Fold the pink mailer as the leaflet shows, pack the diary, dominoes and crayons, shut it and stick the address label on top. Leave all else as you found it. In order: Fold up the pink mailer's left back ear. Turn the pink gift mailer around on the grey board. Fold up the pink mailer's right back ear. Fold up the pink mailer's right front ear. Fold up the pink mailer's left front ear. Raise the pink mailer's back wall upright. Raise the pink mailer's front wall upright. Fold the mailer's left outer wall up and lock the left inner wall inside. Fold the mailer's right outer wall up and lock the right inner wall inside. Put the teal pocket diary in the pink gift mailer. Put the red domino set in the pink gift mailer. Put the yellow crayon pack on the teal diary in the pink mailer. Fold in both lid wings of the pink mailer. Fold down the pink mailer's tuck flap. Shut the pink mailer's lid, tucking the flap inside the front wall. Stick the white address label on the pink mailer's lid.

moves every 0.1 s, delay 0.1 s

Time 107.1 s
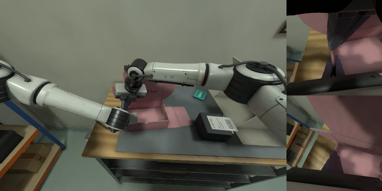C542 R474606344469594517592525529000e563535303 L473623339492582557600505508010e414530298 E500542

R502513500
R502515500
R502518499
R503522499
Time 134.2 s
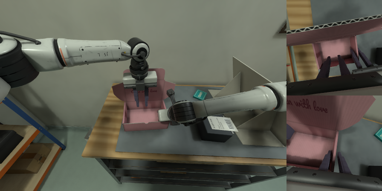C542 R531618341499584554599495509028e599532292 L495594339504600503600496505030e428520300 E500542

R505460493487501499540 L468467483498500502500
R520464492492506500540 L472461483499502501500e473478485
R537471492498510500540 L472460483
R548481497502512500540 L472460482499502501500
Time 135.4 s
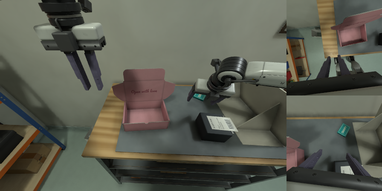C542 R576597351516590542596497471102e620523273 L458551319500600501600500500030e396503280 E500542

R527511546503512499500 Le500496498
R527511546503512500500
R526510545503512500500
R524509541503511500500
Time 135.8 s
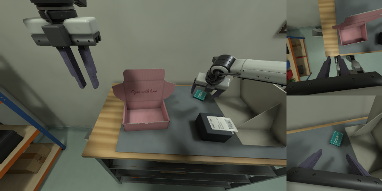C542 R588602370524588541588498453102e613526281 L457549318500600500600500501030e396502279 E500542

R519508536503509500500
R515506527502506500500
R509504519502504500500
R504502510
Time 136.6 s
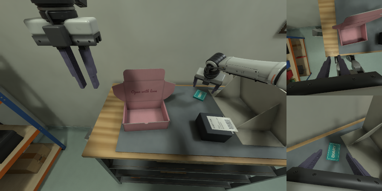C542 R599606388530587540580500440102e601532291 L457549318500600500600500501030e396502279 E500542

R500500500
hold
hold
R502511503500500500490
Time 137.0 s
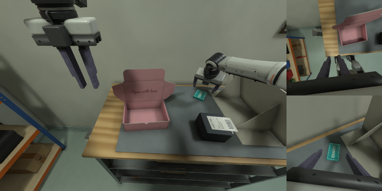C542 R599606388530587540580500439102e601532291 L457549318500600500600500501030e396502279 E500542

R505522506
R506527508500501499500
R506526508
R505523506500501500500
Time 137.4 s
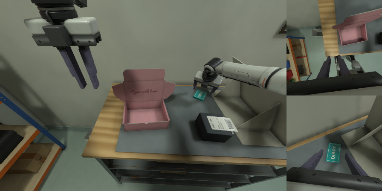C542 R600614390531587539579500439092e598537293 L457549318500600500600500501030e396502279 E500542

R504520505
R503515504
R502511502
R501505501
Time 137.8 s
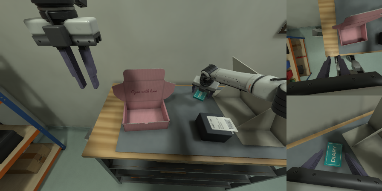C542 R602623392531587539579500438092e594543295 L457549318500600500600500501030e396502279 E500542

hold
hold
R500500500
R500500500500500500493
hold
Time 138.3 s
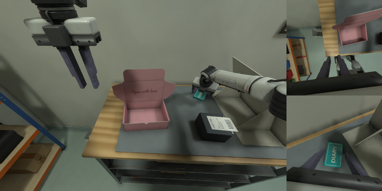C542 R602624393531587539579500438092e593544295 L457549318500600500600500501030e396502279 E500542

hold
R500500500500500500493
hold
R500500500500500500493
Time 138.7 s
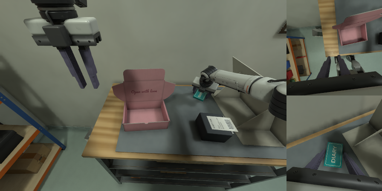C542 R602624393531587539579500438078e593544295 L457549318500600500600500501030e396502279 E500542

hold
R500500500500500500493
hold
hold
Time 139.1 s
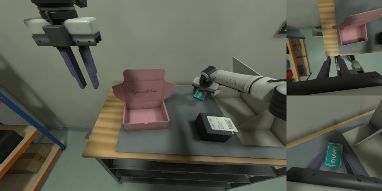C542 R602624393531587539579500438070e593544295 L457549318500600500600500501030e396502279 E500542

hold
R500500500500500500493
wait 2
R494491487500497500500
R488482473500495500500
R486475464500494500500e538471477 Le500501500
R484473461499493500500
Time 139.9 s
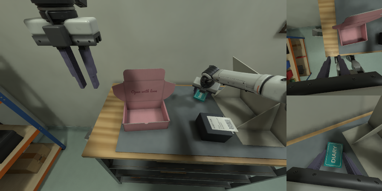C542 R600620387530586541581500441069e601539291 L457549318500600500600500501030e396502279 E500542

R483472460499493500500
R482472459499493500500
R482473458499493501500
R482473459499492501500
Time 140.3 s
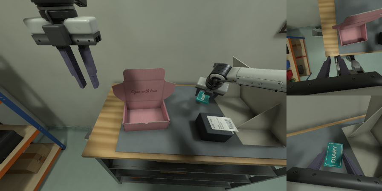C542 R593608370525586544587500450069e614529280 L457549318500600500600500501030e396502279 E500542

R480474461499492500500
R475478463500493500500
R469483466500493500500
R464488469499492500500e500489497
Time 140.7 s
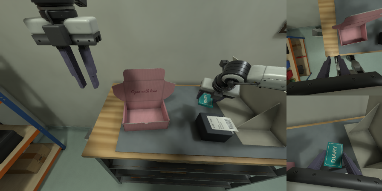C542 R584598353520586546592500460069e622525270 L457549318500600500600500501030e396502279 E500542

R459492472499492500500e493489506
R454496476500493500500
R452498481500493500500
R451499488499492500500
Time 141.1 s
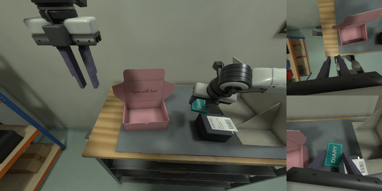C542 R566594341515586548596500471069e620521272 L457549318500600500600500501030e396502279 E500542

R449501494499492500500
R448502500500492500500
R447502503500492501500e463494528
R447502504500492501500
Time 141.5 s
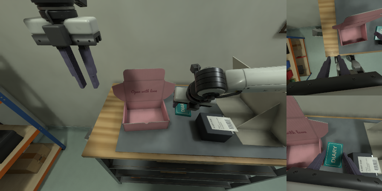C542 R544594337510587549598499482069e608519284 L457549318500600500600500501030e396502279 E500542

R447502505500492500500
R447503505500492501500
R447502505500493501500
R447502505500493501500
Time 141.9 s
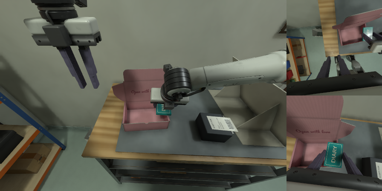C542 R521596339504587549600499494069e590518294 L457549318500600500600500501030e396502279 E500542

R450501504501492500500
R456502504501493500500
R464501503501495501500
R474500502500496501500
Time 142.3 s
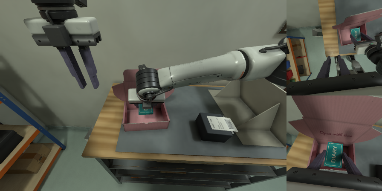C542 R500597341499587550600499504069e573520300 L457549318500600500600500501030e396502279 E500542

R485500502
R494500501500499500500
hold
hold
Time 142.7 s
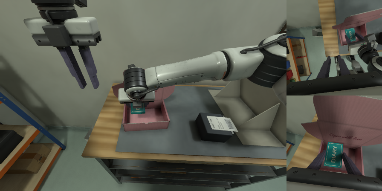C542 R492597342497587549600500507069e567521301 L457549318500600500600500501030e396502279 E500542

hold
R500500500
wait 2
R500515500
R500531500
R499537500
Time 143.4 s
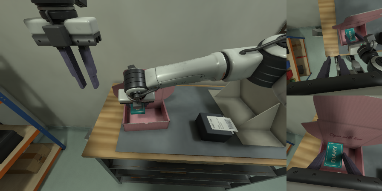C542 R492599342497587549600499507069e567522302 L457549318500600500600500501030e396502279 E500542

R500536500
R500536500
R500534500
R500525500
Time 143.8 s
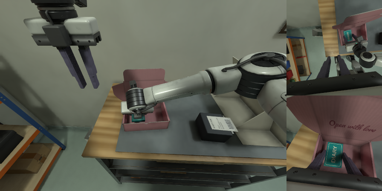C542 R492615342497587549600499507069e564531303 L457549318500600500600500501030e396502279 E500542

R500514500
R500507500
R500504500
hold
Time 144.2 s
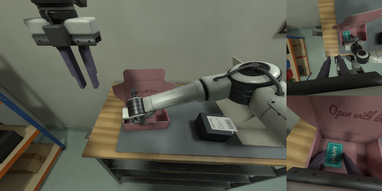C542 R492623342497587550600499508069e563536303 L457549318500600500600500501030e396502279 E500542

R501501499500500500500
hold
hold
R500501500500500500511
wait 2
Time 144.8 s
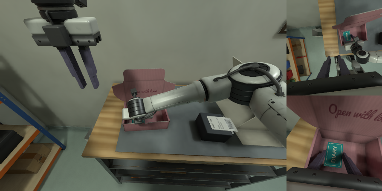C542 R492623342496587550600500508069e563536303 L457549318500600500600500501030e396502279 E500542

hold
hold
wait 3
R500499500
hold
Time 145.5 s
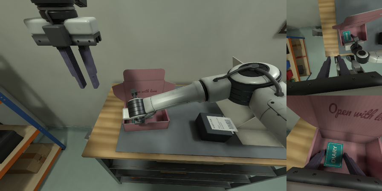C542 R492624342496587550600500508080e563536303 L457549318500600500600500501030e396502279 E500542

hold
hold
R500479500
R500458500
R500448500
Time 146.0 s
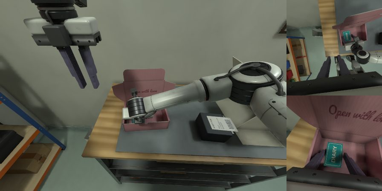C542 R492620342496587550600500508080e564534303 L457549318500600500600500501030e396502279 E500542

R500450500
R500449500497500500500
R500448499495501500500
R500448499495501499500
